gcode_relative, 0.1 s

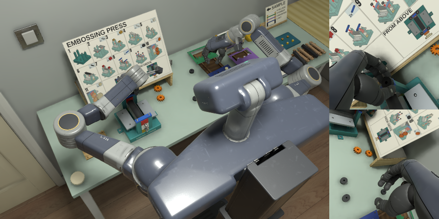R 483 -312 202, 0 0 -100, 70 71 0, 22, tips 15 28 124, 24 65 125, 6 66 125, -10 40 66, -22 40 59. L 560 53 143, -1 1 -100, -100 9 1, 15, tips 22 -31 124, 24 -62 125, 5 -60 124, -10 -40 61, -21 -40 55. Base. Camera -208 359 1124, 50 -31 -81, -52 -85 0

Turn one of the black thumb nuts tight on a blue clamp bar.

T1 G91 G1 X0.0 Y0.4 Z0.1 A0.0 B0.0 C0.0 S22.5
T2 G91 G1 X0.0 Y0.0 Z0.0 A-0.1 B0.0 C-8.5 S0.0
T2 M100 (middle) -0.2 -0.7 1.4
T2 M100 (ring) 0.1 -0.5 -1.5
